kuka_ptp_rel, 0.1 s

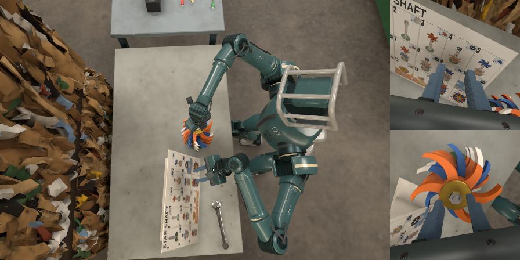R joints 131 9 -117 83 -46 80 115, 447 -5 249, -1 0 -100, -82 -58 0, 34. L joints 122 55 -90 125 -104 92 77, 462 226 317, 70 13 -71, 18 -98 0, 31. Torso joints 282. Base. Camera 488 301 1332, -2 -26 -97, -100 6 1

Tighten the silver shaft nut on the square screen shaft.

R: PTP_REL {A1 1.21, A2 1.61, A3 0.37, A4 -0.04, A5 0.38, A6 1.89, A7 -0.98}
L: PTP_REL {A1 -0.01, A2 0.05, A3 0.00, A4 0.01, A5 0.00, A6 -0.02, A7 -0.03}
